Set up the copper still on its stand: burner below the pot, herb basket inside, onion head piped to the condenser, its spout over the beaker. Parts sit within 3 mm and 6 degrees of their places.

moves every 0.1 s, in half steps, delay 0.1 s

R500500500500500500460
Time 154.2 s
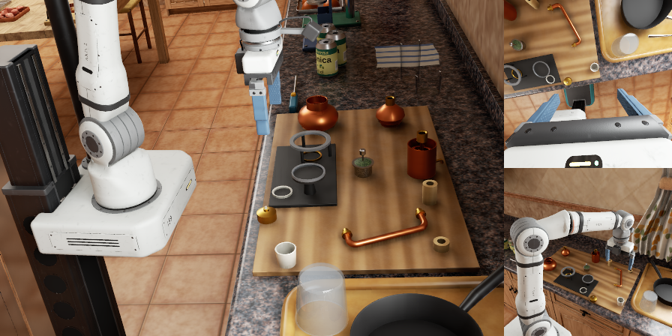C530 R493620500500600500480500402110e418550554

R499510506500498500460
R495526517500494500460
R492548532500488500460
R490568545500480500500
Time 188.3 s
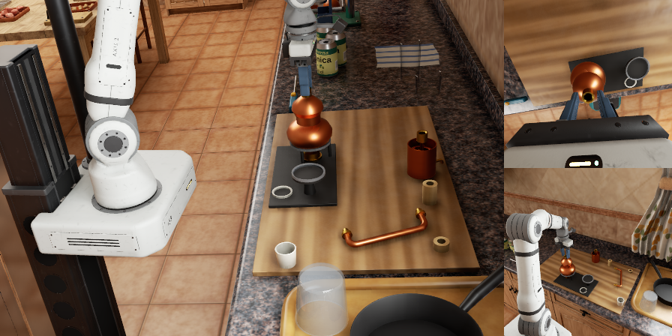C530 R514645590500600500480500402034e429551570

R485468430
R480494404
R478518392
R478530390
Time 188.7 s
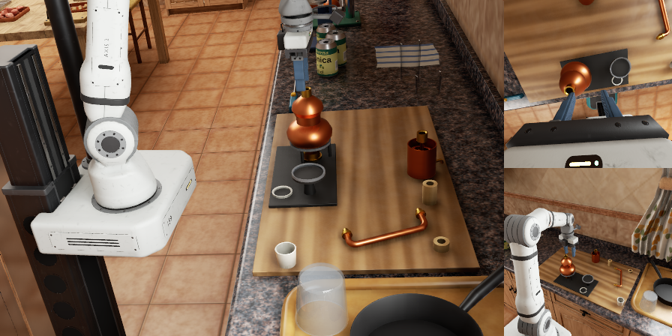C530 R511640575500600500480500402058e423550565

R478538392
R478542394
R478546394
R476548395
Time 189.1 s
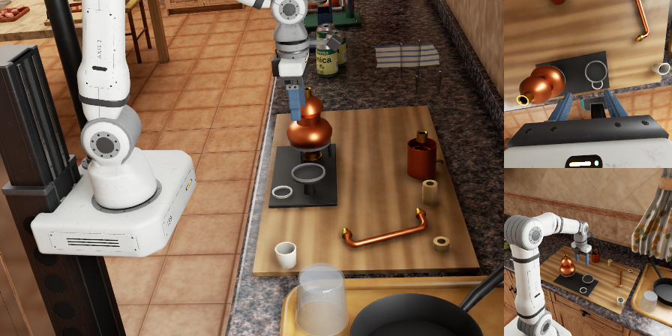C530 R506648553500600501480501402060e423550561

R476548395
R478546394498502500500
R478548394
R481548396
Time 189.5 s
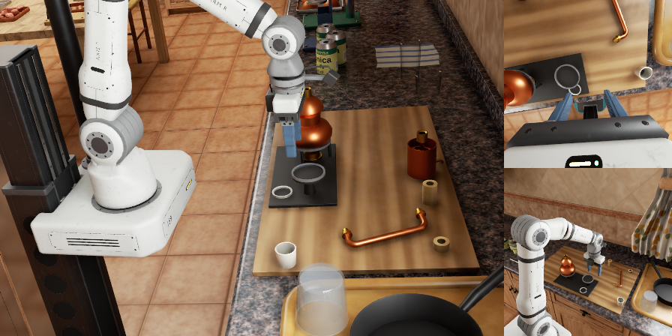C530 R502657531500600501480501402060e427551556

R479548396
R478548394
R479550396
R481552400
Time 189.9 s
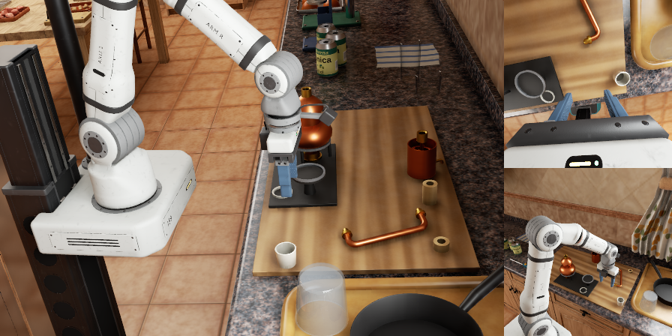C530 R498667510500600501480501402060e433554546

R484550413
R487548429
R492540455
R494532477
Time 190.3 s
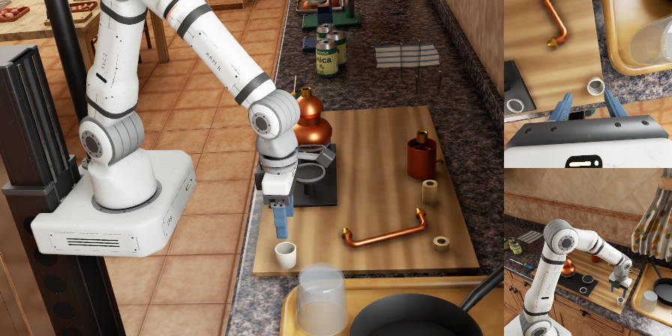C530 R495677494500600501480501402060e439559536

R499518492
R500506498
hold
hold
